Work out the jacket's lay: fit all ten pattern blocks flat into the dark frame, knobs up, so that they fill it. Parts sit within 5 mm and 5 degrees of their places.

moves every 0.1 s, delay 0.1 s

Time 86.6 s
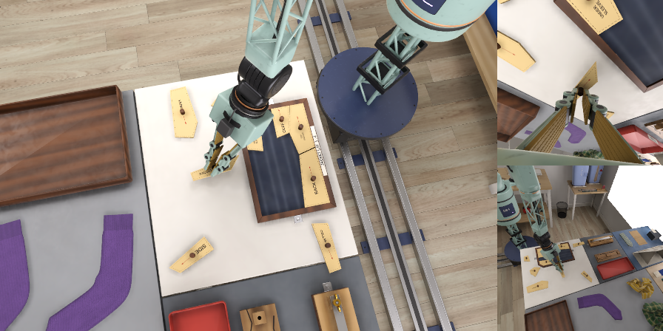C574 R483737315464585462573501432013e531549360

R516500493499479499500
R516500493499479499500
R517500492499480499500
R517499492499480499500
R516500493499479499500
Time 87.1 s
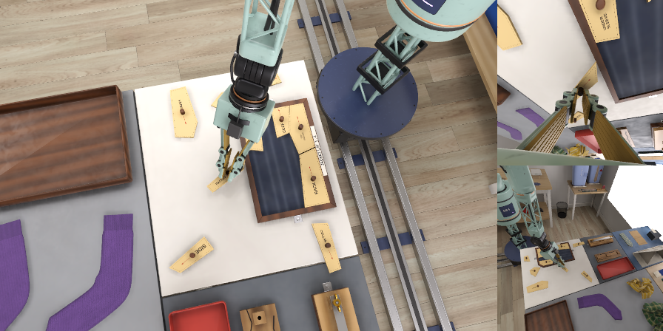C574 R492737311480586452593501462013e528548364

R516500493498479499500
R517500493498479499500
R517499492499479499500
R517499492499479499500
R516500492499480499500
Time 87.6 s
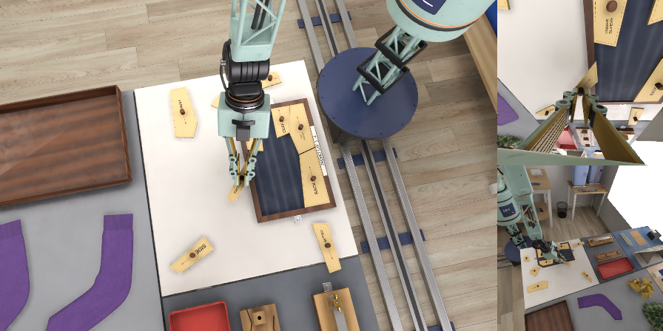C574 R502737308499585448600500499013e525550367

R516500492499480499500
R517500492499480499500
R517500492500480499500
R517501492499480500500
R515504493500480500500
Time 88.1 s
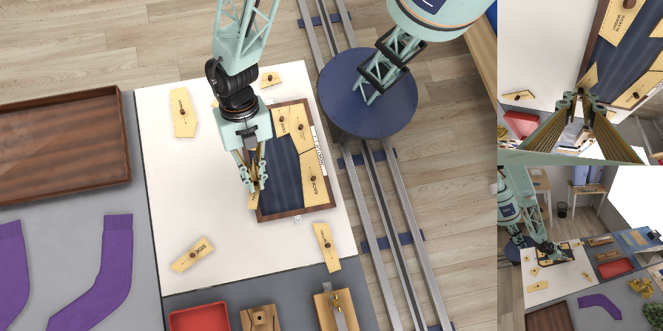C574 R511737303520585451593499537013e525553365

R512508495499481500500
R507513497499486500500
R504515499499491500500
R502511500
hold
